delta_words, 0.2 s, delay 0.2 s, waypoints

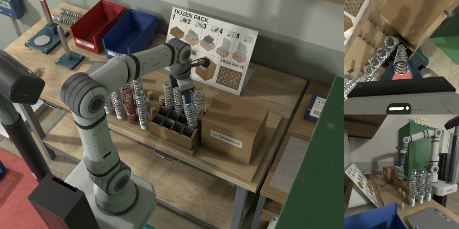R 2 1026 941, 10 99 3, 27 0 -96, 39. Base. Camera 1300, -4 77 64, 100 5 0

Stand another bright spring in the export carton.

R right 8 down 12 away 2 tipnear 1 tipleft 2 close 7
